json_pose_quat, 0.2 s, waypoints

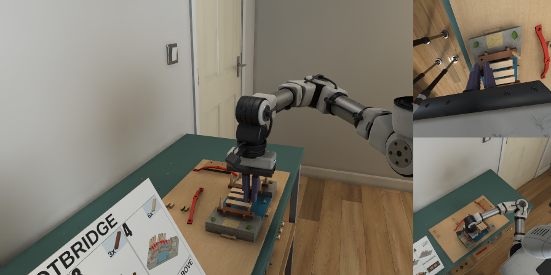R 594 84 109, 0 0 -100, 100 -1 0, 9. Base. Camera 416 765 529, 37 -86 -35, -92 -39 -3
{"arm": {"position": [0.594, 0.084, 0.109], "rotation": [0.001, 0.709, 0.705, -0.002], "gripper": 0.009}, "base": [0.000, 0.000, 0.000]}

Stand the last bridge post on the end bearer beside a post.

{"arm": {"position": [0.592, 0.086, 0.091], "rotation": [0.000, 0.706, 0.708, -0.001], "gripper": 0.007}}
